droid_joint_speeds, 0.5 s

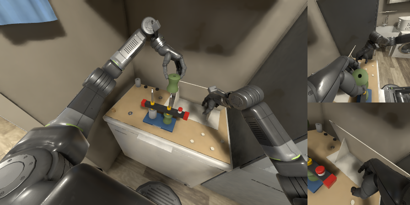R joints 54 25 -43 100 44 -84 45, 532 -69 1062, -5 26 -97, 99 17 0, 31, tips 16 15 124, 15 79 125, 6 43 74, -10 40 66, -22 39 59. L joints 84 30 -49 67 109 -96 -8, 499 117 1238, -44 -25 -87, -49 87 0, 52, tips 14 -14 124, 21 -80 125, 4 -81 125, -13 -74 122, -28 -76 109. Torso joints 386. Base. Head 23 44. Camera 69 33 1482, 66 29 -70, 40 -92 0

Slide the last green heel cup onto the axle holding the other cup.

[0.00, 0.00, 0.00, 0.00, 0.00, 0.00, 0.00, 0.67, 0.000, 0.000, 0.000, 0.000, 0.000, 0.000, 0.000, 0.000, 0.000, 0.000, 0.000, 0.000, 0.000, 0.000, 0.000, -0.05, 0.04, 0.00, 0.11, -0.02, 0.04, 0.02, 0.62, 0.000, 0.000, 0.000, 0.000, 0.000, 0.000, 0.000, 0.000, 0.000, 0.000, 0.000, 0.000, 0.000, 0.000, 0.000, 0.000, 0.000, 0.000, 0.000, 0.00, 0.00]
